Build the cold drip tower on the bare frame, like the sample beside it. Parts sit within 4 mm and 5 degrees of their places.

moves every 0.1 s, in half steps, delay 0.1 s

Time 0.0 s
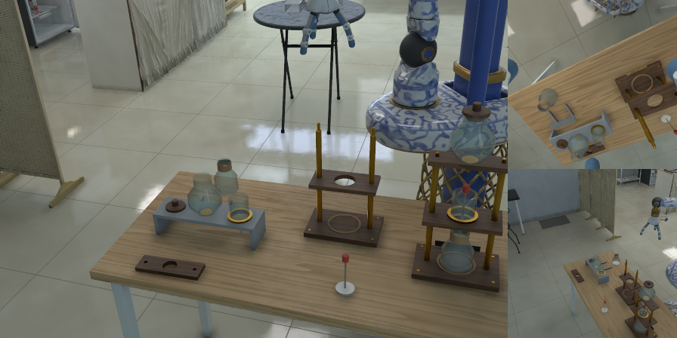C529 R542624654500600500525500403142t500418647i571541647m429541647e616561685

hold
B500498504
B500492514
B500485527
B501477540
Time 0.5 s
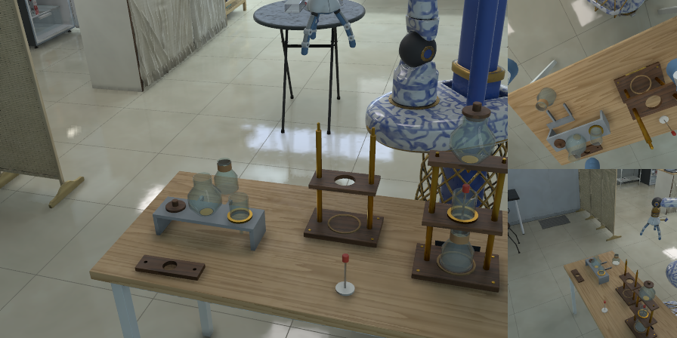C529 R543624653500600500528500404142t500418647i571541647m429541647e616561686

B502470552
B502466561
B502462567
B502459572
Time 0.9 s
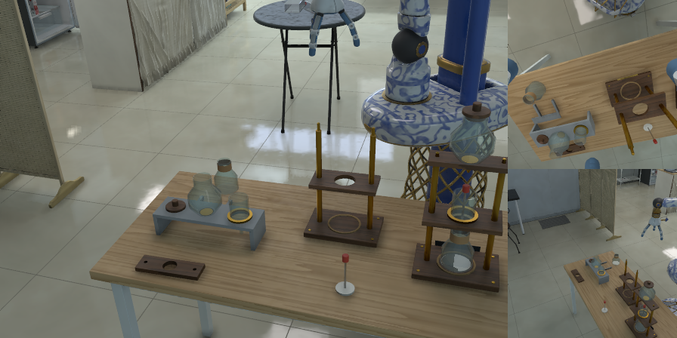C529 R546624651500600500543500410142t500418647i571541647m429541647e613561695

B503458574
B503459574
B503461570
B502464564
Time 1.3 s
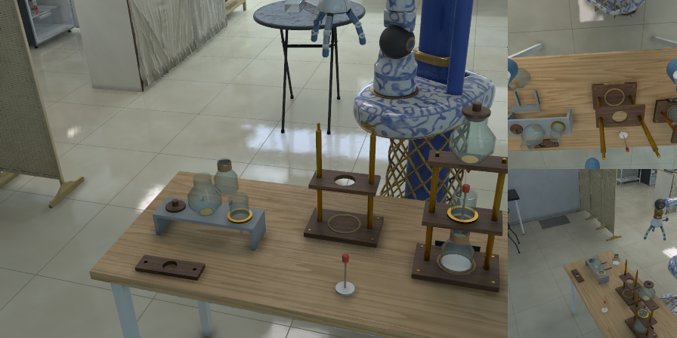C529 R550624650500600500562500422142t500418647i571541647m429541647e606561708

B502469556
B501475545
B501482532
B500489519
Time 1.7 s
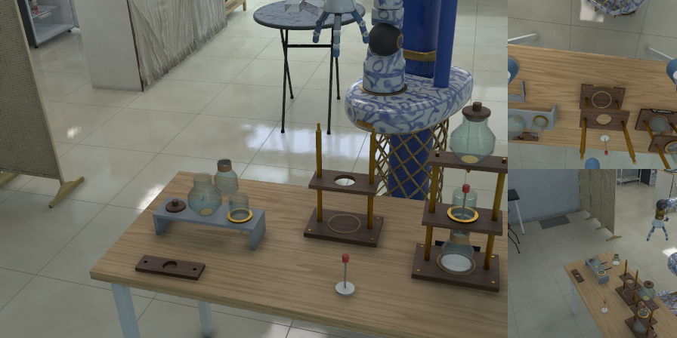C529 R554624649500600500574500433142t500418647i571541647m429541647e598561717

hold
hold
hold
hold
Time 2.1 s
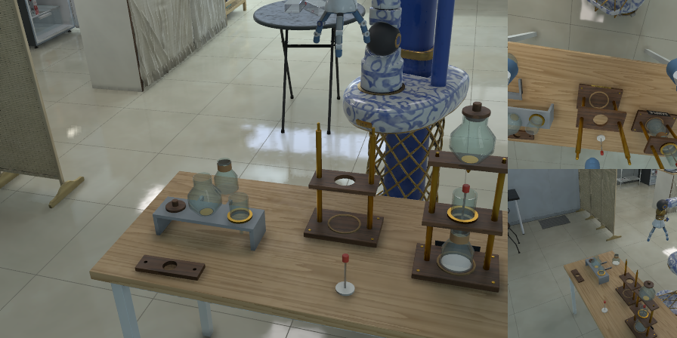C529 R554624649500600500575500434142t500418647i571541647m429541647e597561717

R488510502497502500500t500501500i499500500m501500500
R476524499494506502500t500507500i494497500m506497500
R456542498487514503500t500512500i490494500m510494500
R442556497483520504500t500511500i490494500m510494500
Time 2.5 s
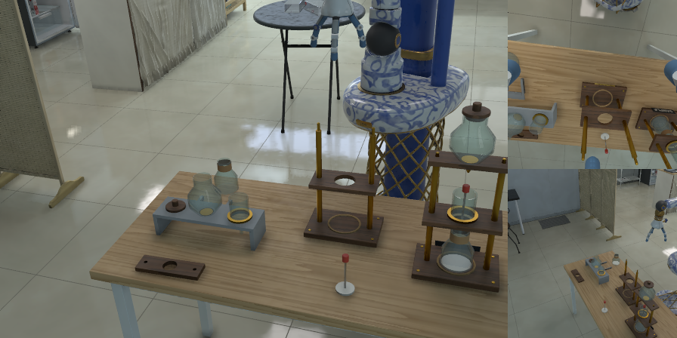C529 R550628649499600497573498432139t500422647i567539647m433539647e597561717

R432562497480522507500t500509499i491495499m509495499
R431566496477524509500t500506500i491495500m509495500
R429566497475526511500t500505500i491494500m509494500
R431562496476526512500t500505500i490494500m510494500
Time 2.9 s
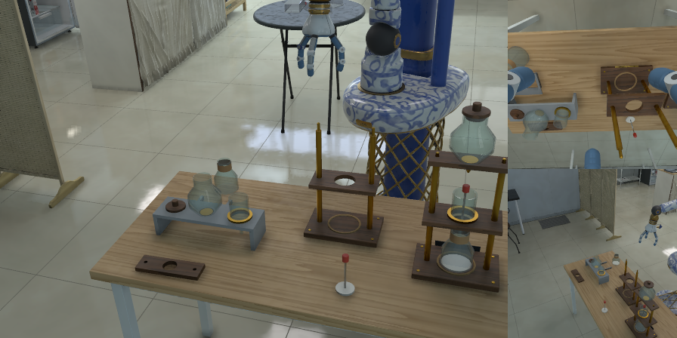C529 R536642648493598482560490421113t500434647i555532647m445532647e594561716

R434560493478526514500t500507500i490494500m510494500
R437558493479528515500t500508500i496498500m504498500
R438552492477528517500t500508500i496498500m504498500
R443548491477526517500t500508500m503499500
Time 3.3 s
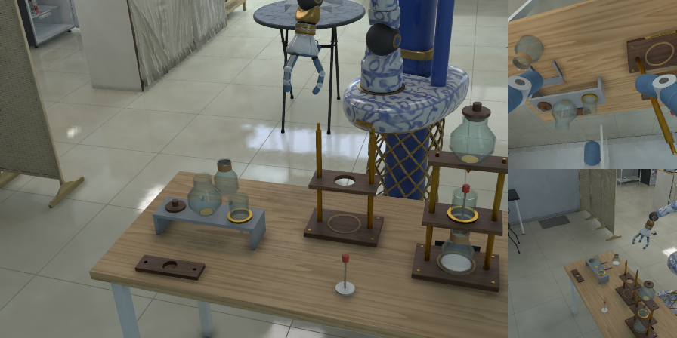C529 R519656645476592467543480412093t500443647i546527647m454527647e589562711

R451542495479526518500t500500501i494497500m506497500
R459538495480526520500t500513499i478487496m522487496
R464542501480526520500t500501500i499500500m500499500
R465550509481526521500t500503499i504502500m496502500
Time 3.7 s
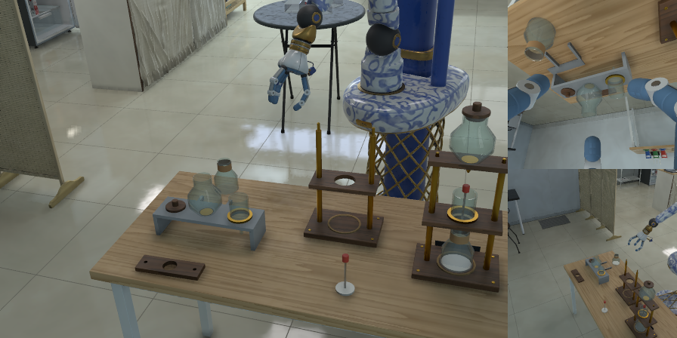C529 R510664644460583461530472409070t500451647i534520646m466520646e586563708

R462560517484526521500
R460568518483524523500
R457574518483524523500
R457578518484524524500m499501500
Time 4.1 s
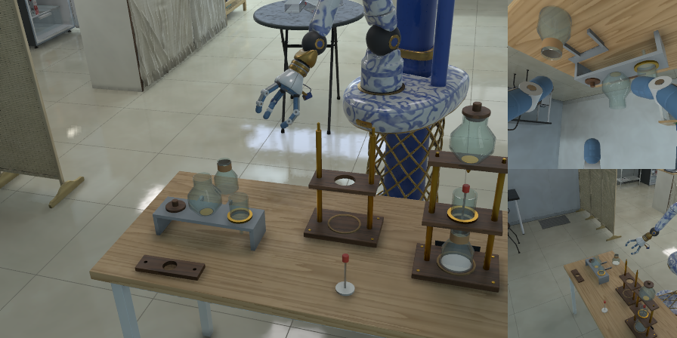C529 R501677648441570461518464408083t500450646i542525646m458524647e574566704

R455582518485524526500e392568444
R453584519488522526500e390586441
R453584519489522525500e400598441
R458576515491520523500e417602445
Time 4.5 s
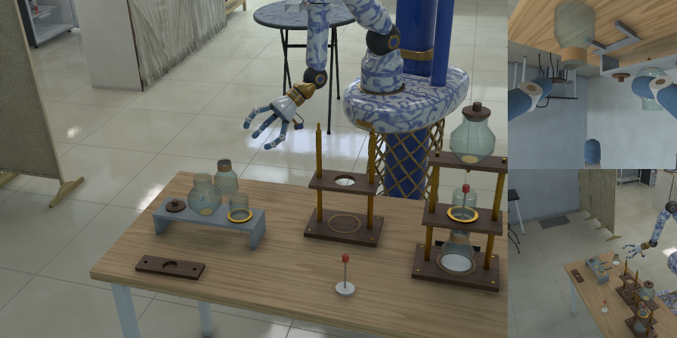C529 R490694652423554467510458410083t500450646i543525646m457525647e552580692

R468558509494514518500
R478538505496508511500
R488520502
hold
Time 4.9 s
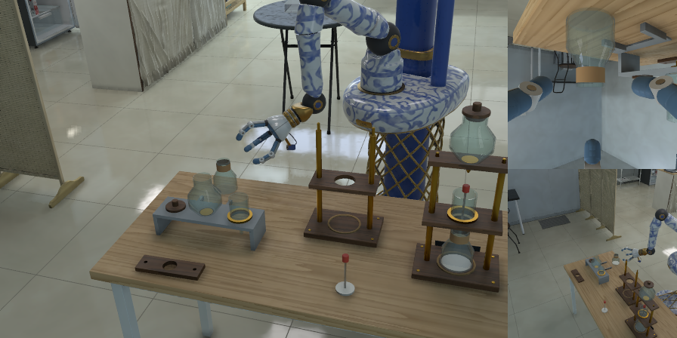C529 R483705654415544472506455411083t500450646i543525646m457525647e538598683

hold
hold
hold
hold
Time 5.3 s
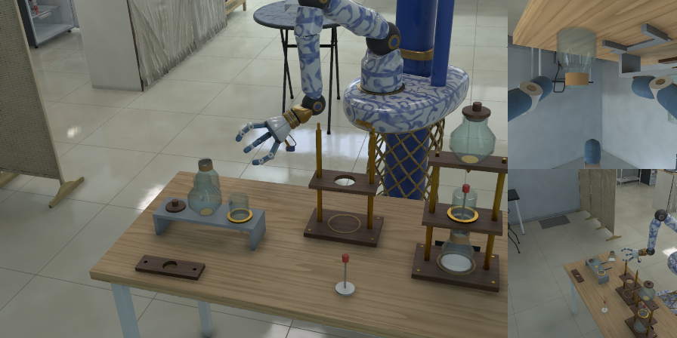C529 R483706654415544472506455411083t500450646i543525646m457525647e538598683

R487502500
R470506499
R449510499
R431514499
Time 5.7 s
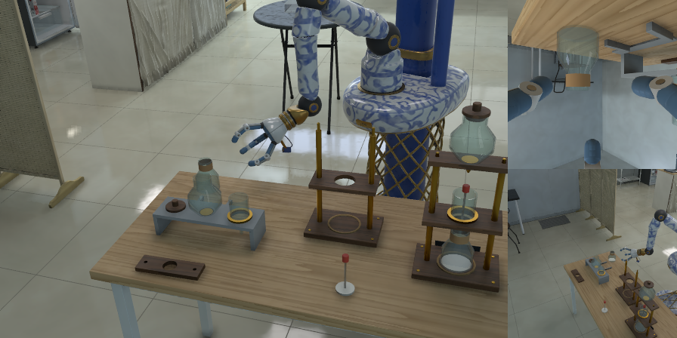C529 R478706653415544472506455411083t500450646i543525646m457525647e537599684

R418518499
R412518496
R415516493e473534512
R424512488500500500500e477532509
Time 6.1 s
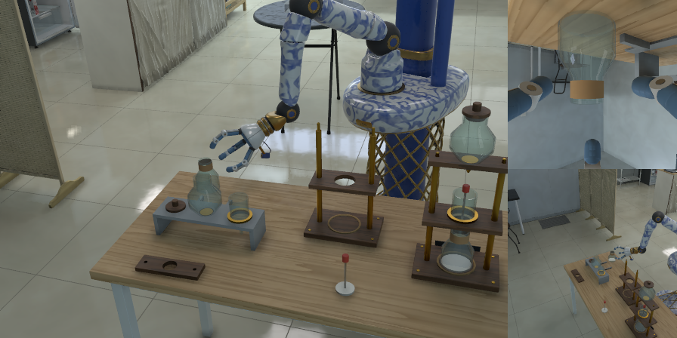C529 R460710653415544472506455411083t500450646i543525646m457525647e532605686

R444506487
R464502489
R483500496
R496500498
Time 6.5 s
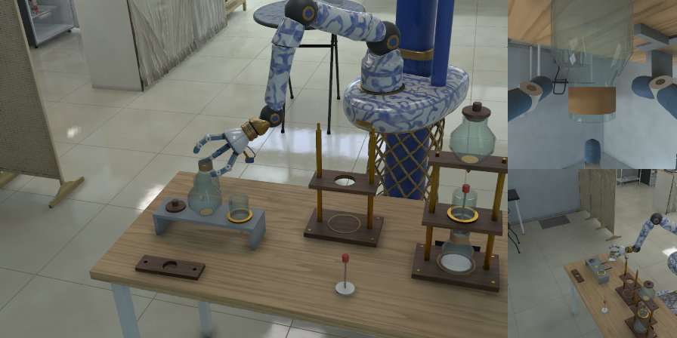C529 R449712650415544472506455411083t500450646i543525646m457525647e529610687

hold
hold
Rt500510500i491495500m490506500
Rt500518500i489494501m491505501
Rt500518500i489494501
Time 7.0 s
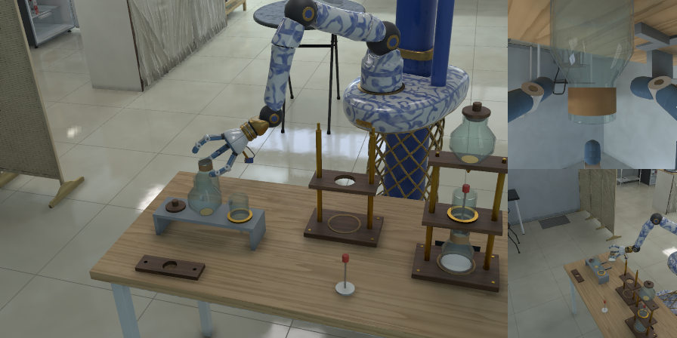C529 R449712650415544472506455411081t500455646i540523647m453527647e529611687

Ri490494501m494503501
Ri489494500m495503501
Rt500504500i490494499m495503501
Rt500505500i488493498m495503500
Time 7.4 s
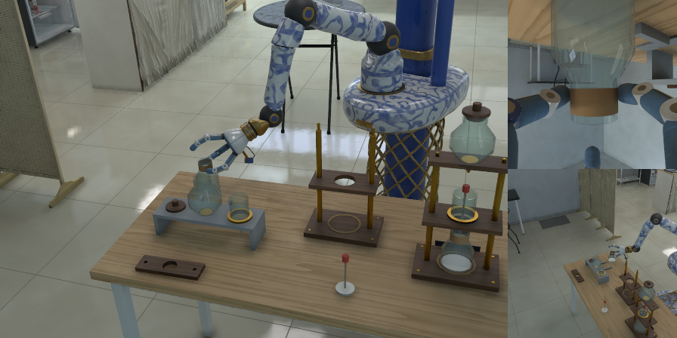C529 R449712650415544472506455411070t500468647i528517648m445532648e529611687

Rt500507500i488492497m494503500
Rt500508499m494503500
Rt500509497m495503500
Rt500509496m495503500
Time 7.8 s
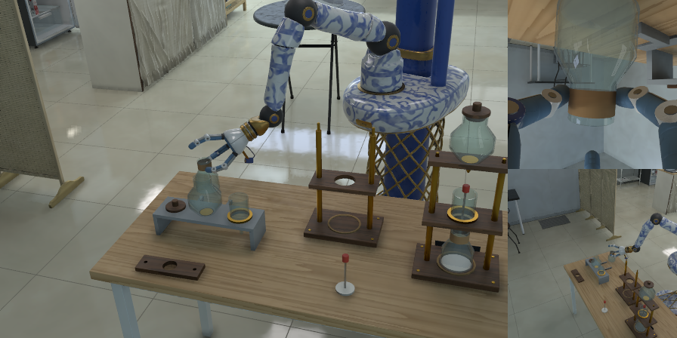C529 R449712650415544472506455411072t500469648i524517648m438536648e529611687

Rt500510494m495503499
R500496500
R500482500
R502462499
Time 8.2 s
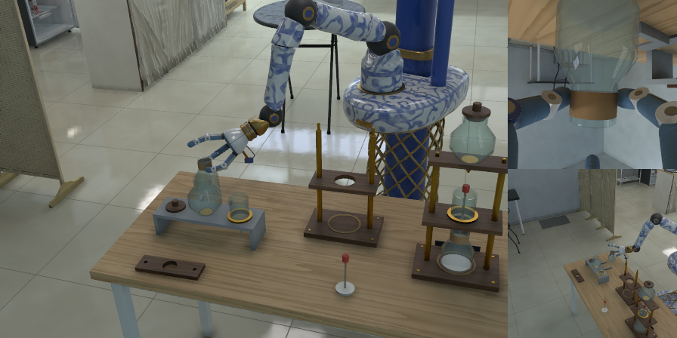C529 R449711650415544472506455411075t500471645i524519648m433539648e529610687

R515440490500494500500
R530422477500488500500
R546420461502480499500e538432523
R558432448500470497500e535440528
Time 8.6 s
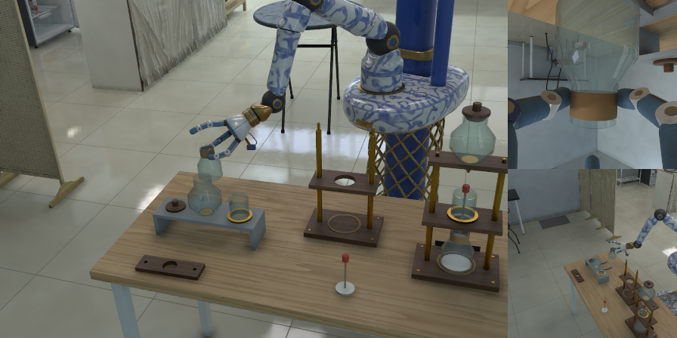C529 R454697646417544467512455411076t500471645i524519648m432539647e534600688

R572452446500464497500e529454525
R585470449502462499500e522466523
R593488455500464500500
R598500458499464498500
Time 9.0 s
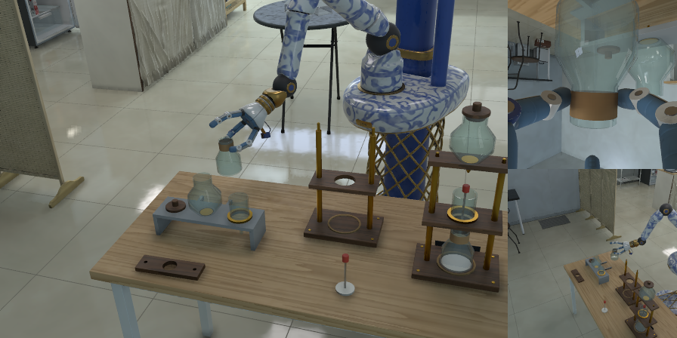C529 R471688635428545447534456417076t500471645i524519648m432539647e541589694

R601506461499464498500
R603514467500466500500
R603518470500468500500
R603520473499470498500
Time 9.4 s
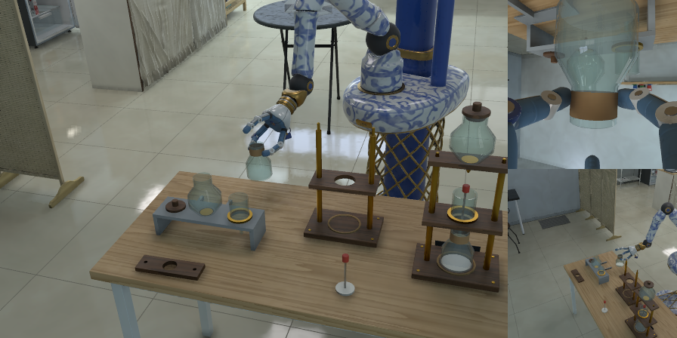C529 R493690626444545431553456428076t500471645i524519648m432539647e543586694

R604522474497470500500e491514492
R604524474497470500500
R603526476500470500500
R604526474500470500500
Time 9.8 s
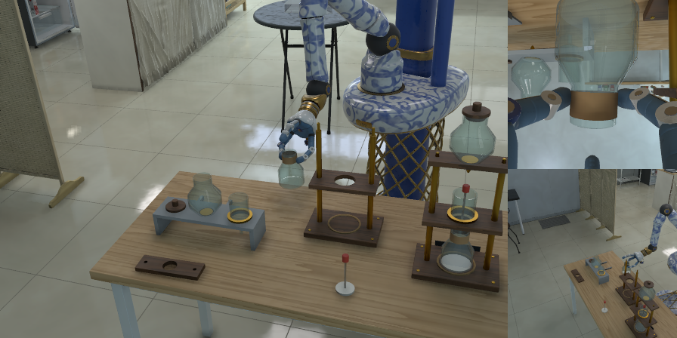C529 R516695620460545420568456441076t500471645i524519648m432539647e543589692

R603528473499472498500
R600526475499472498500
R596526477500474500500
R587526476498476501500e491534465
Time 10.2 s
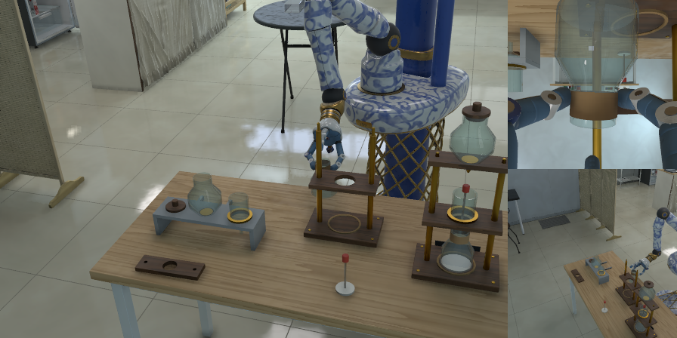C529 R539701614478544413578455457076t500471645i524519648m432539647e542594684

R564520477497482500500
R540514482499488498500
R518506490
hold
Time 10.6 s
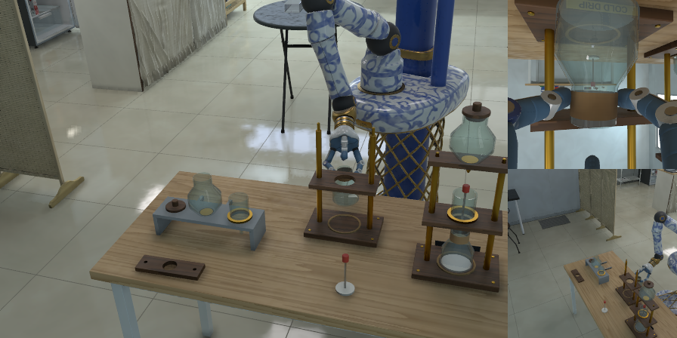C529 R552705610488543411583455467076t500471645i524519648m432539647e541600678

R500498500
hold
R502500499
R498500491501500502500
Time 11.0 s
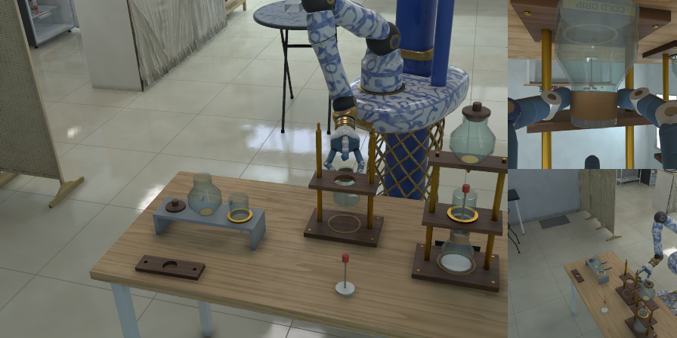C529 R552705610488544411583455467076t500471645i524519648m432539647e541600677

R494502481
R493502467500500503500
R490502454500500506500
R489502441
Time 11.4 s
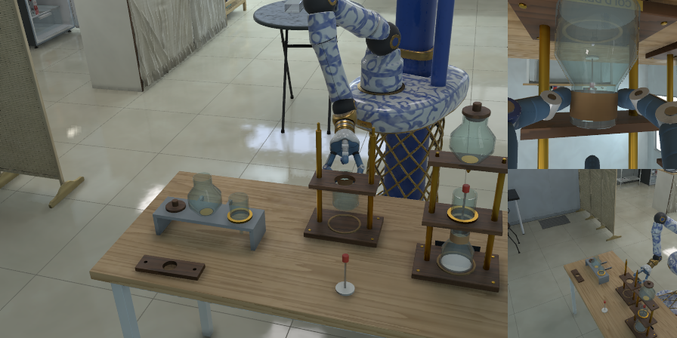C529 R551705604487543411584457467076t500471645i524519648m432539647e542601675

R488502434
R492500438501500502500
R493500448
R496498461
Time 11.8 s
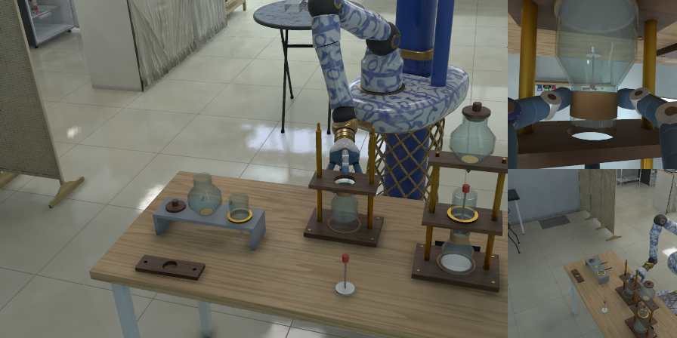C529 R548706589487544411585458467076t500471645i524519648m432539647e545603669

R496498474
R498498488
hold
hold
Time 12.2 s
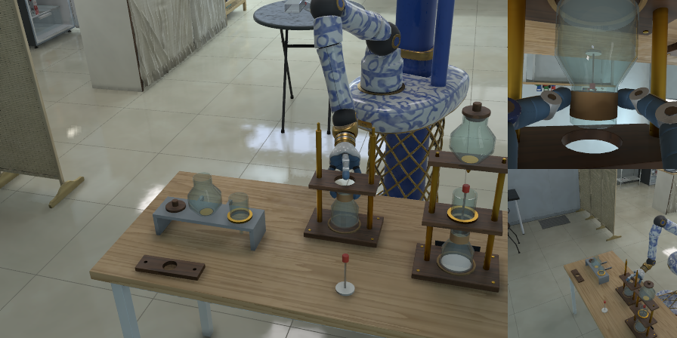C529 R548706585487544411585458467076t500471645i524519648m432539647e546603668

R500506500
R500512500
R498514501
R498512501
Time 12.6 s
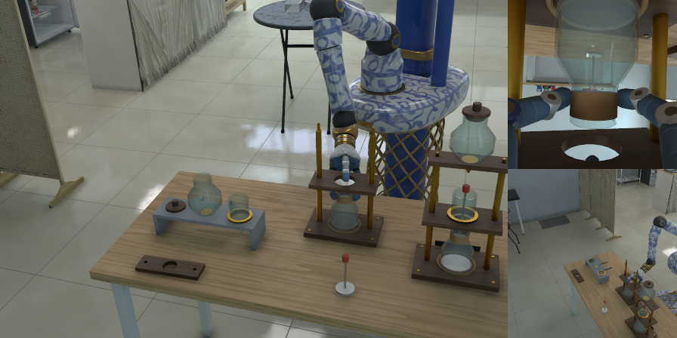C529 R548708585487544411585458467076t500471645i524519648m432539647e546605667

hold
hold
hold
Rt500484500i512507500m497502499
Rt500482500
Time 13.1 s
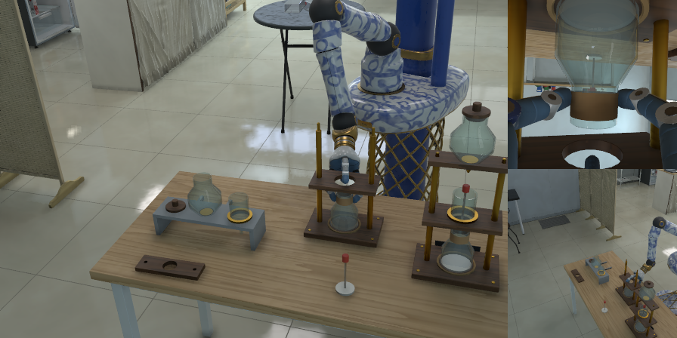C529 R548709585487544411585459467077t500470645i524520648m432539647e545606667

Rt500481500i512507500
Rt500491501i511505499
Rt500499501i506500499
R500500500t500503501i503497498
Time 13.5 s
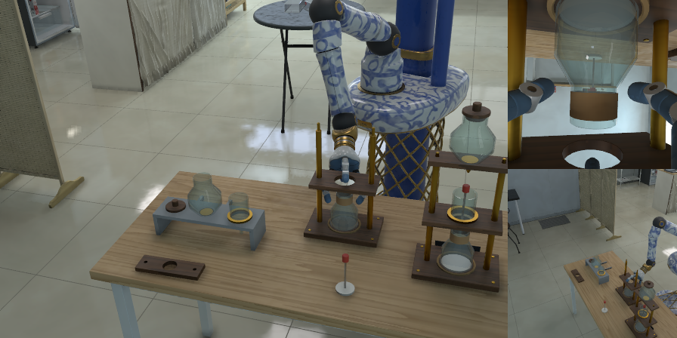C529 R548709586487544411585459467101t500452645i537526648m430541646e545606667

Rt500503501
hold
Ri500499500
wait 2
R503500516t500487500i511506500m520488500e492500509
R504500536
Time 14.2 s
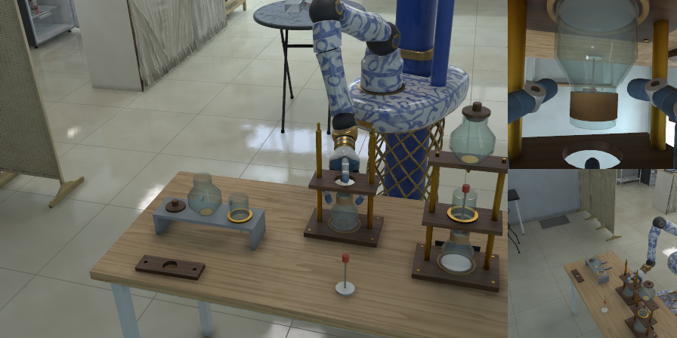C529 R548709585487544411585459467098t500455646i539523647m430541646e545606667

R506498553
R506496560m506497499
R501486557504502499500i502501500
R493472551509504498500
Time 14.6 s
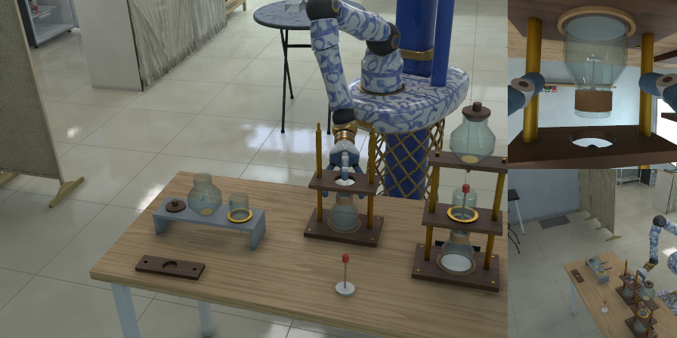C529 R549709596486544411585459467099t500443646i549529647m449529647e543604671

R477452553517506496500
R467440560528508492500
R464436559533510493500
R465440551535512491500
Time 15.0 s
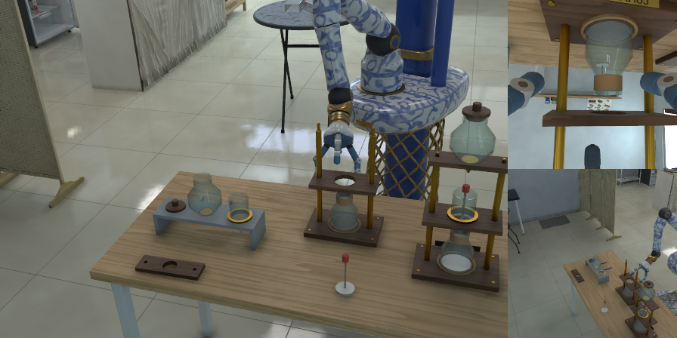C529 R545700609484555418582461458100t500442646i550529647m450529646e549588682

R467448538533516490500
R471452527533518490500
R473448523532520488500
R471440525531520490500
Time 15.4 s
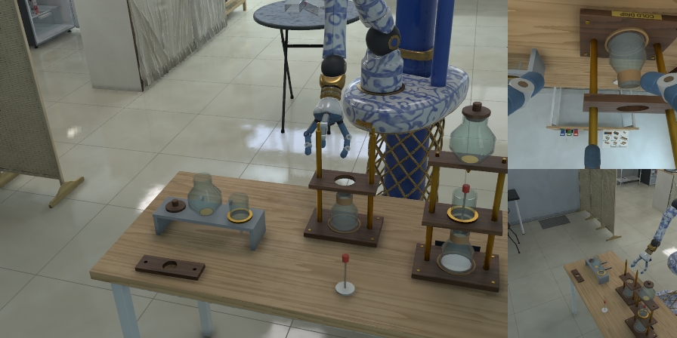C529 R538689619481575436574468440100t500442646i550529647m450529646e564572696

R463428531529520488500
R460418536528520487500e524480550
R461416541528518487500e530482532
R469422537524516488500
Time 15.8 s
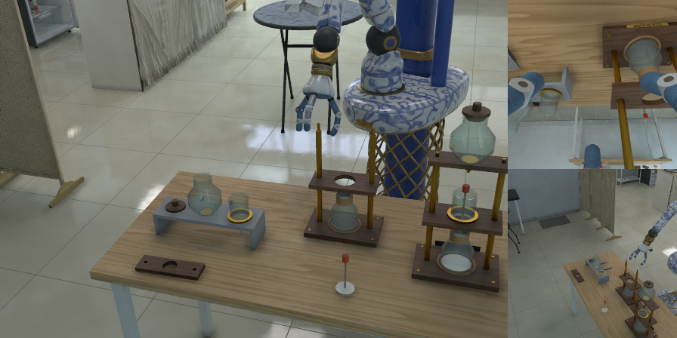C529 R530675627480588458560477423100t500442646i550529647m450529646e571567707

R473440530515512490500
R483460520508506494500
R489478509505502496500
hold
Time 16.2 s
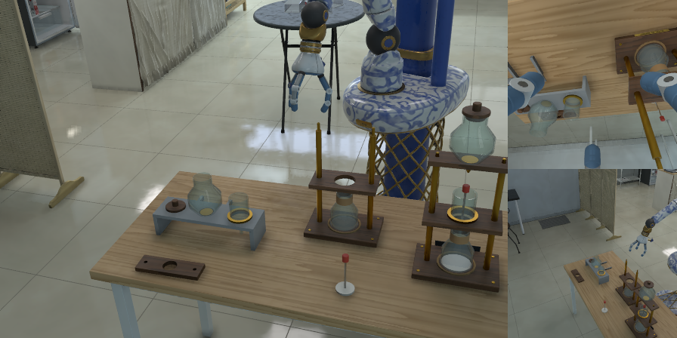C529 R525662634483594471552483416100t500442646i550529647m450529646e576564711

hold
hold
hold
B504501500
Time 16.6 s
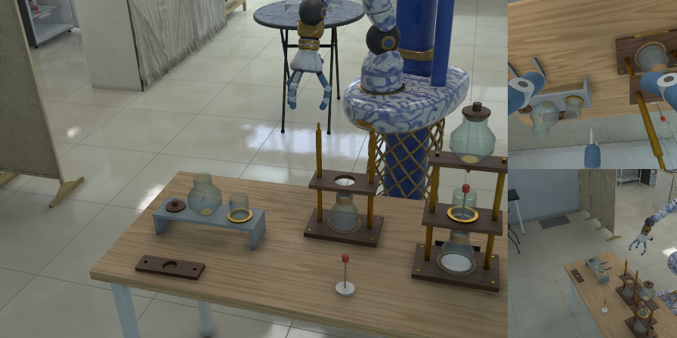C529 R525661634484595472552484416100t500442646i550529647m450529646e575565711

B510502500
B518503500
B525503500
B531504500
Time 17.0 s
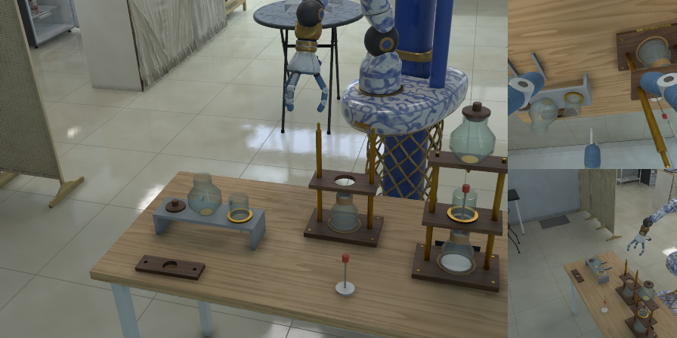C529 R522661629484594471552484416100t500442646i550529647m450529646e573565707

B536505500
B539506500
B542507500
B543507500
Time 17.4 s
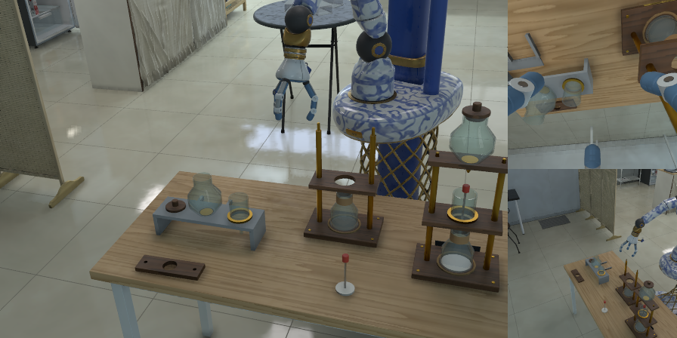C529 R513661615484594472552484416100t500442646i550529647m450529646e565565694

R500500500 B544507500
B543506499
B540506499
B536505500
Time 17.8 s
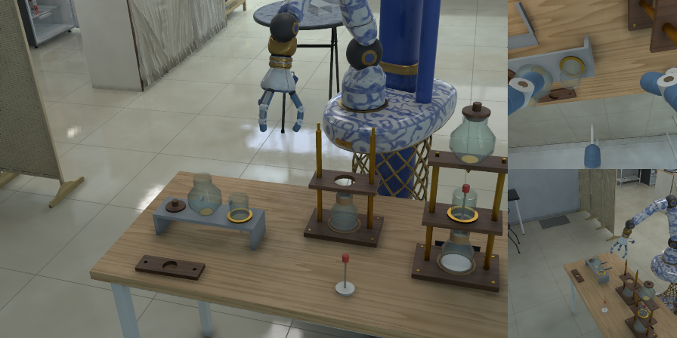C529 R502661599484595472552484416100t500442646i550529647m450529646e554565678

B532505500
B526504500
B519503500
B512502500
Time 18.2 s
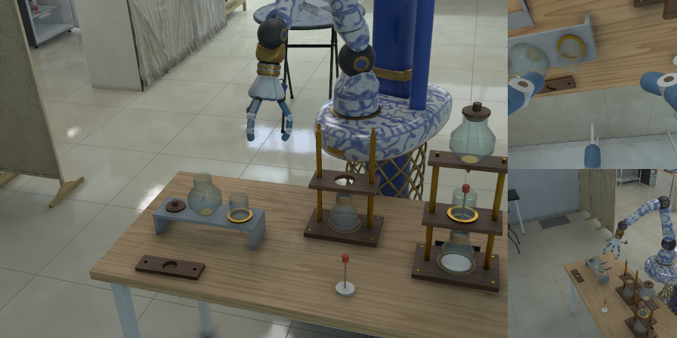C529 R495661588484595472552484416100t500442646i550529647m450529646e547565666

hold
hold
hold
hold
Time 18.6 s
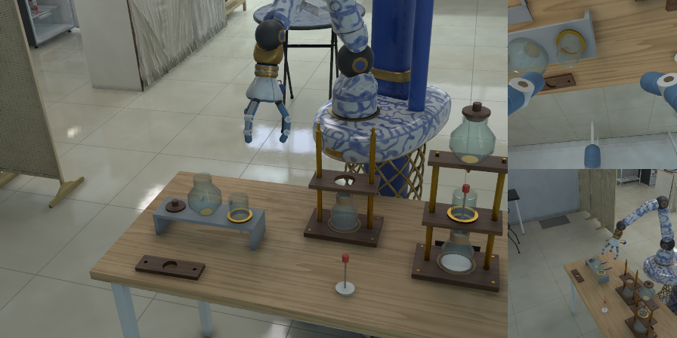C529 R494661587484594472552484416100t500442646i550529647m450529646e545565663

hold
R492514499502500499500
R480530496503502497500
R463550490510506494500
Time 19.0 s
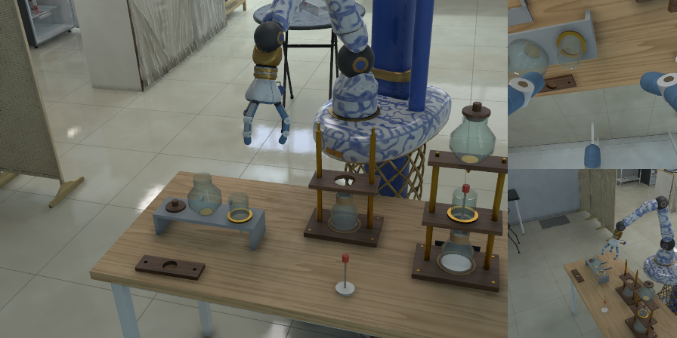C529 R493663586484595472551484416100t500442646i550529647m450529646e543565663

R450566487518512490500
R443578485522514486500
R444580487525516484500
R453582488524516485500
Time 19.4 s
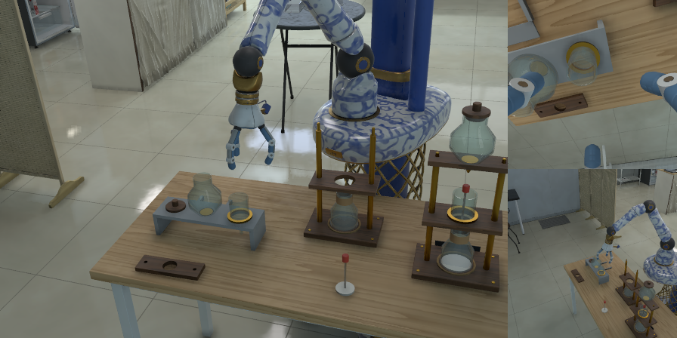C529 R482678584492599487543491410100t500442646i550529647m450529646e526574654

R464580491521512488500
R479564494512508492500
R492544496506504498500
R497522500
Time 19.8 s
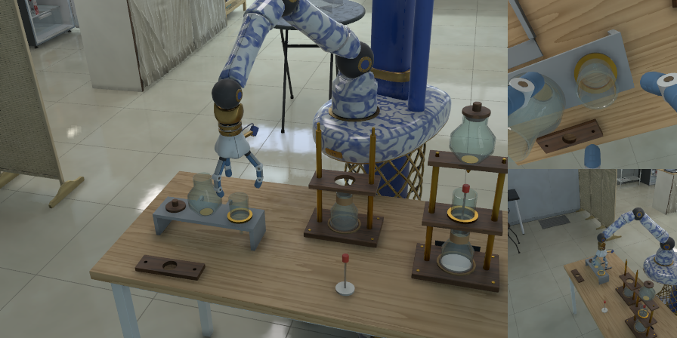C529 R476693582500600500535500406100t500442646i550529647m450529646e513589642

hold
hold
hold
hold
R505510496t500503500i498499500m503498500
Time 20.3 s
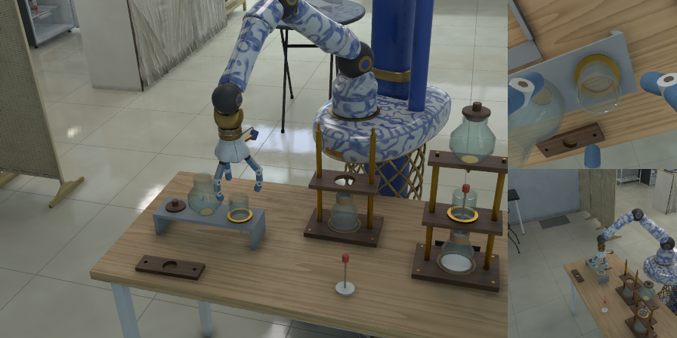C529 R475695582500600500535500406100t500442646i550529647m450529646e512591641

R509522495t500505500i496498500m504497500
R507532496499500498500m505497500
R506538498t500503500i496498500m505497500
R503536497i496497500m505498500
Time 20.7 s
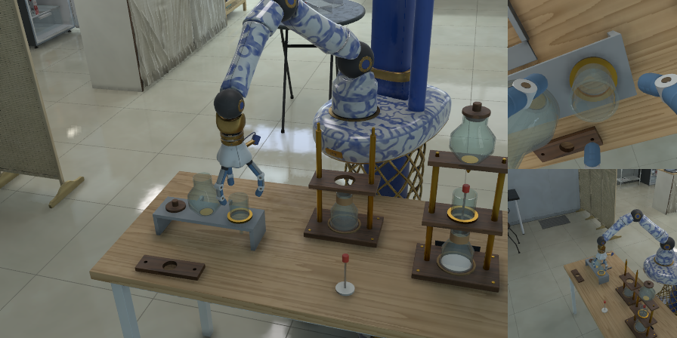C529 R477699582500600500535500406092t500446646i547528647m453527646e511593639

R502528499t500501500i496497500m505498500
R500514500t500503500i496497500m504497500
Rt500505500i496498500m504497500
Rt500505500i496498500m504497500
